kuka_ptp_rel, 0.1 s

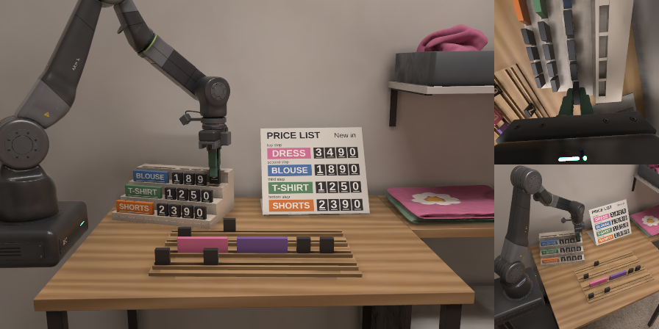R joints -28 38 90 0 51 -133, 513 170 926, 0 0 -100, 31 95 0, 11. Torso joints 465. Base. Camera 572 -1167 1225, 2 98 -20, 100 -3 -1

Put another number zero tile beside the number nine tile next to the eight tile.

PTP_REL {A1 -0.14, A2 -0.07, A3 0.29, A4 0.00, A5 -0.22, A6 0.14}
GRIP(0.0)
